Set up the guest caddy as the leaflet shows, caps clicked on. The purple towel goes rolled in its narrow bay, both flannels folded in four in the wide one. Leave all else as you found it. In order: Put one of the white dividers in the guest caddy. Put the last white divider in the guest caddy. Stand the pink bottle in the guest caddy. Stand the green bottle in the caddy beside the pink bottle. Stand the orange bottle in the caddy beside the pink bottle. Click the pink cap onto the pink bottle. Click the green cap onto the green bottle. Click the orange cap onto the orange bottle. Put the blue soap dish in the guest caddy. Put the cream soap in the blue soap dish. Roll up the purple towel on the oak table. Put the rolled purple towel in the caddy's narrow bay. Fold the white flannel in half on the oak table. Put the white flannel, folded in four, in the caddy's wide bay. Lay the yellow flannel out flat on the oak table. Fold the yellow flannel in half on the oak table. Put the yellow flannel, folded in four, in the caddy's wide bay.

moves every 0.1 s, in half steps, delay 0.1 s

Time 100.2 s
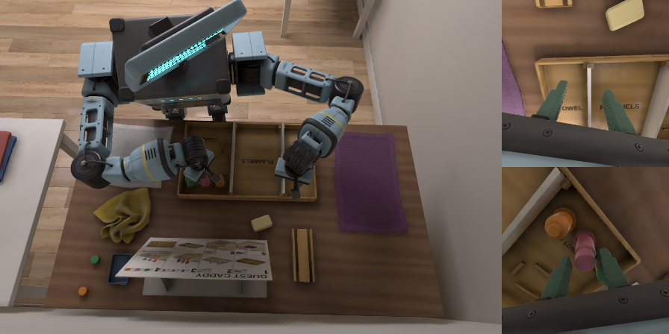C567 R459767353500600500448500415042e384720341 L534751343499600500404499529052e579711404

R499480499
R499462499
R493450496500502500500e494468500
R466460484500510500500e470470500
R440476468500516500500
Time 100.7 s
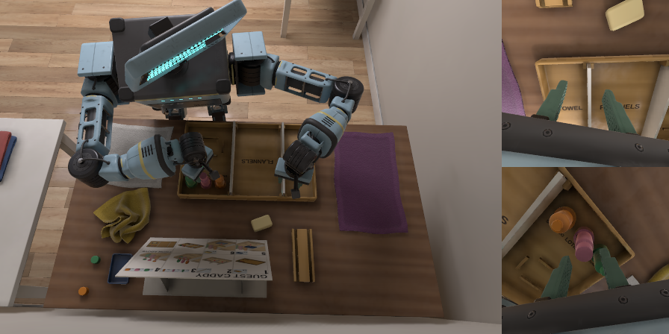C567 R458758353500600500446500416042e381714341 L534751343499600500404499529052e579711404

R427490459500518500500
R422498458501520501500
R420502458501520501500
R421504457500520500500
R421504457500520500500
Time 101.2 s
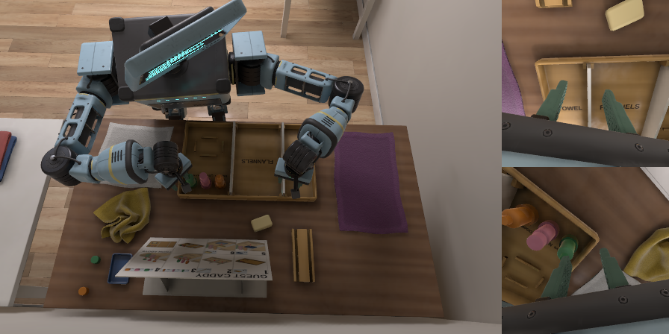C567 R437756341500600500432500427042e359715343 L534751343499600500404499529052e579711404

R421502457500520500500
R422502458499520501500
R422504455499520501500e438498525
R425506452500520500500e442498526
R425506449500520500500
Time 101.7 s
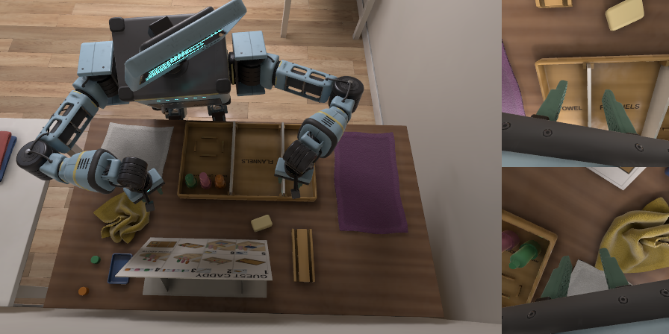C567 R415757329500600500419500441042e340716350 L534751343499600500404499529052e579711404

R427508449500520500500
R427508446500520500500
R430510443499518501500
R433512440499518501500
R435514437500520500500
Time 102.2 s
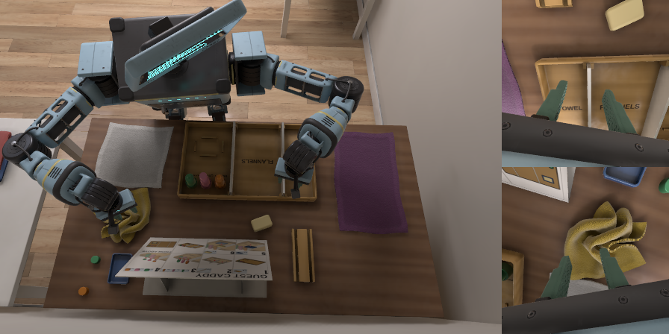C567 R395759314500600500409500458042e331718355 L534751343499600500404499529052e579711404

R437516436500520500500e493498505
R438518434499518501500
R441516434499516501500
R441518434499518501500
R441518434497518500500
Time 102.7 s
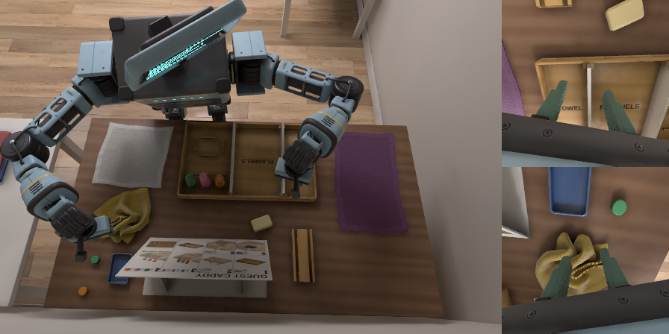C567 R379764298500600501404500472042e330719356 L534751343499600500404499529052e579711404

R447526439497516500500
R456534450499512501500
R476540470500506500500
R494544489
R500536500
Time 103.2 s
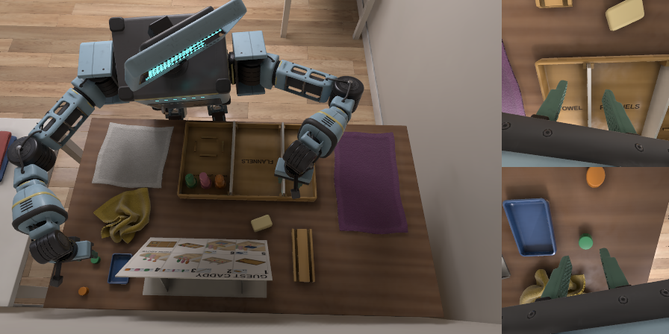C567 R366773284501600501401501485042e334723353 L534751343500600500404500529052e579711404

R501522501
R500510500
hold
hold
R500506500
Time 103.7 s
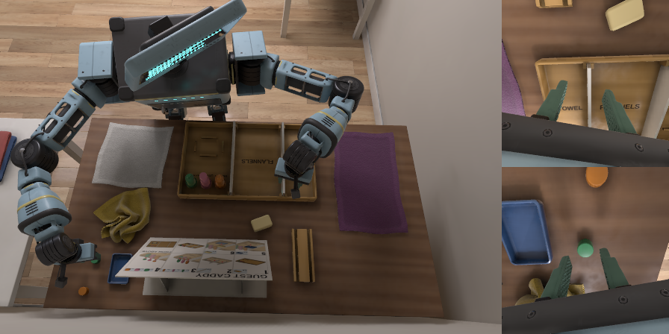C567 R366777284500600500401500485042e334724353 L534751343499600500404499529052e579711404

R500512500
R500520500e500502500
R500528500e500504500
R500532500
R500530500
